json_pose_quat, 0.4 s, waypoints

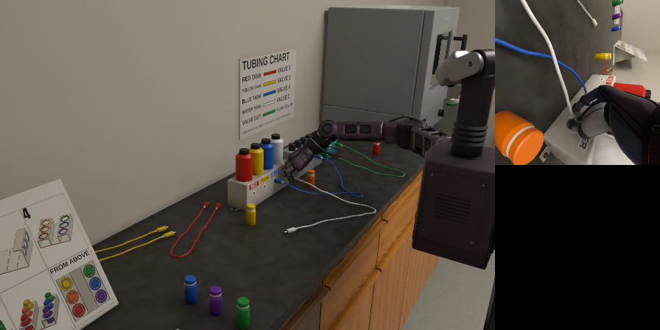R 627 -296 55, 64 -12 -76, -1 99 -17, 5, tips 15 31 104, 21 50 106, 0 47 105, -8 35 48, -18 34 43. Base. Camera -102 1035 653, 53 -77 -35, -83 -56 1
{"arm": {"position": [0.627, -0.296, 0.055], "rotation": [0.340, -0.034, 0.937, -0.078], "gripper": 0.005, "thumb": [0.015, 0.031, 0.104], "index": [0.021, 0.050, 0.106], "middle": [0.000, 0.047, 0.105], "ring": [-0.008, 0.035, 0.048], "little": [-0.018, 0.034, 0.043]}, "base": [0.000, 0.000, 0.000]}

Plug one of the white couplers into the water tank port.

{"arm": {"position": [0.639, -0.298, 0.053], "rotation": [0.342, -0.032, 0.936, -0.080], "gripper": 0.000, "thumb": [0.014, 0.056, 0.092], "index": [0.017, 0.032, 0.098], "middle": [0.005, 0.035, 0.098], "ring": [-0.009, 0.036, 0.047]}}
